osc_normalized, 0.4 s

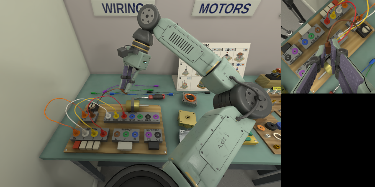R 579 68 215, -34 36 -87, 70 71 2, 10. Base. Camera 239 2 504, 73 2 -69, 2 -100 0

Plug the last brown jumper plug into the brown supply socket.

[-0.413, -0.029, -0.452, 0.314, 0.238, -0.408, 1.00, 0.000, 0.000, 0.000]
